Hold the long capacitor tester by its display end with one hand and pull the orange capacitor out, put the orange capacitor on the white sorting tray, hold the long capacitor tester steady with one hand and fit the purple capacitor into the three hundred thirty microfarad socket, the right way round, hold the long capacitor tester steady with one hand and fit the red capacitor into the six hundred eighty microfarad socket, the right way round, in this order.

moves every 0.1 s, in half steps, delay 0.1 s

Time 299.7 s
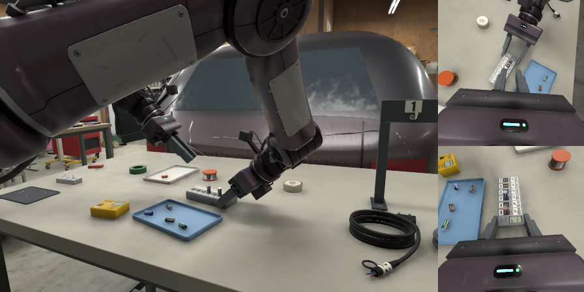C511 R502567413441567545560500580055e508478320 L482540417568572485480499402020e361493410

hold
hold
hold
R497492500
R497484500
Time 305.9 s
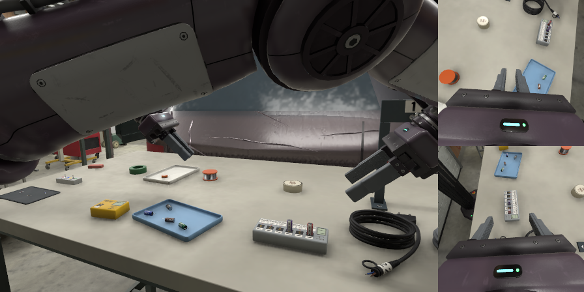C511 R552541359432567530540500592080e514486297 L481539418567572485479499402020e360493411

hold
hold
hold
hold
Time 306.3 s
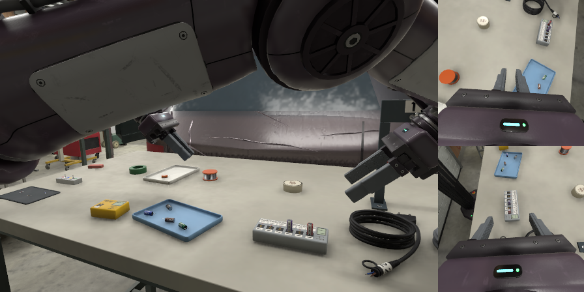C511 R552541359432567530540500592080e514486297 L481539418567572485479499402020e360493411

hold
hold
hold
hold
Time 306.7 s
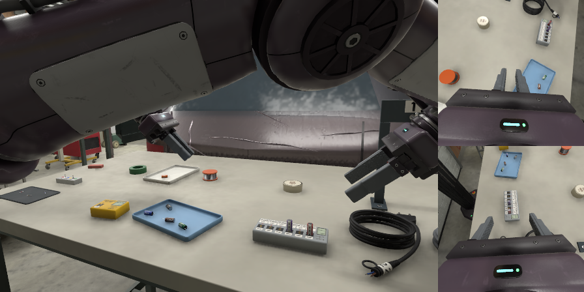C511 R552541359432567530540500592080e514486296 L481539418567572485479499402020e360493411

done
